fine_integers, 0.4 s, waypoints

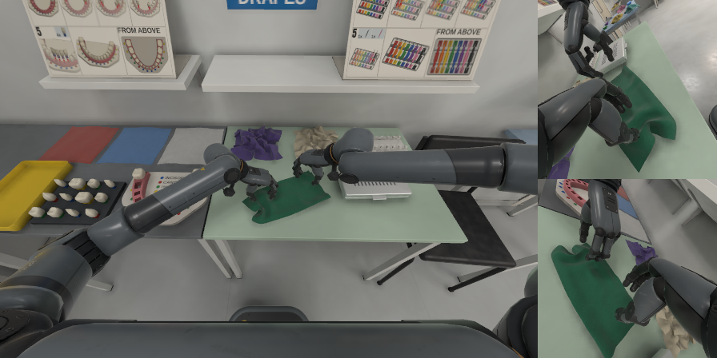R 545 -129 891, -1 -1 -100, 65 76 -1, 44, tips 16 17 123, 26 77 124, 6 77 125, -13 40 66. L 498 23 845, -6 -4 -100, -30 95 -2, 41, tips 16 -18 123, 26 -76 125, 6 -76 125, -13 -40 67. Base. Head 0 52. Camera 125 0 1421, 61 0 -79, 0 -100 0
54472,-12914,89112,-10814,-29419,156,4380,1642,1661,12328,2627,7677,12431,560,7706,12455,-1312,4032,6630,49810,2291,84481,4621,-30388,423,4134,1644,-1792,12344,2616,-7580,12488,560,-7573,12469,-1313,-4046,6653,0,0,0,10,9088

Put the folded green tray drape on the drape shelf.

50301,-13549,88366,-17195,-26191,136,4411,1649,1637,12329,2619,7692,12431,560,7713,12452,-1329,4026,6636,52746,931,84462,4777,-29894,691,4182,1652,-1756,12345,2608,-7599,12487,560,-7587,12465,-1328,-4053,6646,0,1,4,12,9088
